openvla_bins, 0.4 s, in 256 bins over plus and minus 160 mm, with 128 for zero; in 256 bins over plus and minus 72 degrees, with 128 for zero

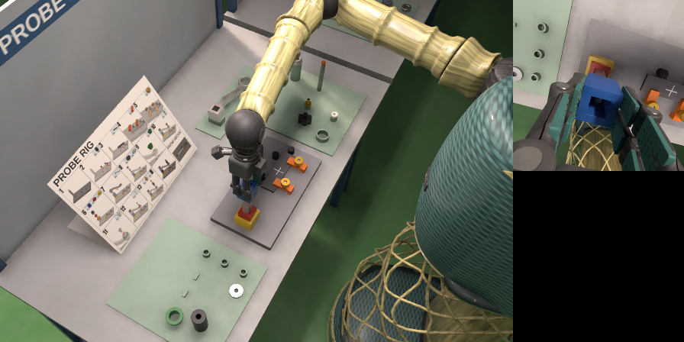R -24 37 1269, 0 56 83, 48 -73 49, 40. Base. Camera 1281, 1 -56 -83

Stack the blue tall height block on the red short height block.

128 147 157 128 128 128 61 128 128 128
